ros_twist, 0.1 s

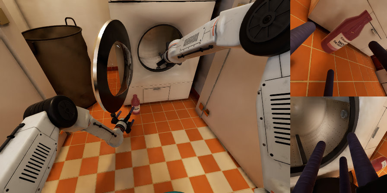R 881 -253 447, 84 -1 -55, -28 -86 -42, 51. L 780 2 101, 90 -38 -19, -4 -53 85, 116. Camera 138 -14 797, 75 -12 -65, -16 -99 0

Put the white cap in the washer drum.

right_twist: {linear: {x: 0.010, y: 0.006, z: -0.001}, angular: {x: 0.00, y: 0.00, z: 0.00}}
right_gripper: {position: 0.051}
left_twist: {linear: {x: 0.000, y: 0.000, z: 0.000}, angular: {x: 0.00, y: 0.00, z: 0.00}}
left_gripper: {position: 0.116}
